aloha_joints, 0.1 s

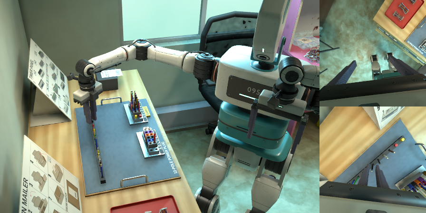R joints 99 92 -96 80 -91 93 -98, 350 -634 92, 0 0 -100, -100 7 0, 21. L joints 135 35 -98 106 -50 98 -109, 350 129 314, 0 0 -100, 0 -100 0, 128. Torso joints 311. Base. Camera 1253 233 1035, -71 -40 -58, -51 86 2
[2.351, 0.618, -1.706, 1.855, -0.873, 1.705, -1.899, 1.00, 1.731, 1.599, -1.677, 1.390, -1.586, 1.623, -1.708, 0.17, 0.311, 0.000, 0.000, 0.000]

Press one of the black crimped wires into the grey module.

[2.351, 0.618, -1.706, 1.855, -0.873, 1.705, -1.899, 1.00, 1.719, 1.606, -1.684, 1.402, -1.588, 1.597, -1.705, 0.00, 0.311, 0.000, 0.000, 0.000]
